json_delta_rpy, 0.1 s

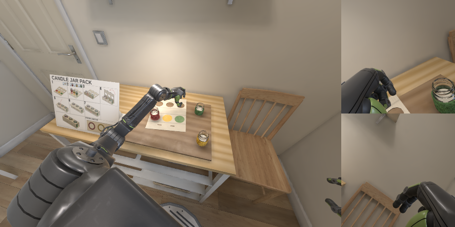R 422 -299 143, 71 27 -65, 61 23 76, 47, tips 15 16 124, 24 77 125, 6 77 125, -10 41 66, -21 39 59. L 595 300 109, 37 -30 -88, -92 -21 -32, 24, tips 16 -19 106, 16 -74 107, 6 -44 75, -10 -40 66, -22 -39 59. Base. Head 34 44. Camera 89 46 536, 60 41 -69, 57 -82 0

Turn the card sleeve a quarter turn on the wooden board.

{"left": {"position": {"x": 2.7, "y": 1.1, "z": -2.2}, "rotation": {"roll": 2.4, "pitch": -0.1, "yaw": -3.0}, "grip": 0.26}}
